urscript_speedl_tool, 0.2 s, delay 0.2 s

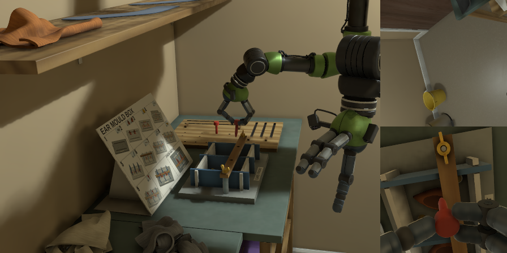R 137 530 1599, 0 100 1, 94 0 -34, 13, tips 0 -14 128, 12 16 131, -12 16 131. L 211 365 739, -52 69 -50, 50 72 48, 126, tips 0 75 145, 12 -74 147, -12 -74 147. Base. Camera 690, -2 31 95, 100 5 0

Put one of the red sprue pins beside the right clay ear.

speedl(in_tool([-0.013, 0.002, 0.008, 0.00, 0.00, -0.01]), a=5) # right
rq_move(255) # right
set_thumb([0.000, -0.005, 0.007]) # right
set_index([0.000, 0.000, 0.000]) # right
set_middle([0.000, -0.007, -0.006]) # right
speedl(in_tool([0.000, 0.000, 0.000, 0.00, 0.00, 0.00]), a=5) # left
rq_move(0) # left
set_thumb([0.000, 0.000, 0.000]) # left
set_index([0.000, 0.000, 0.000]) # left
set_middle([0.000, 0.000, 0.000]) # left
set_base([0.000, 0.000, 0.00])
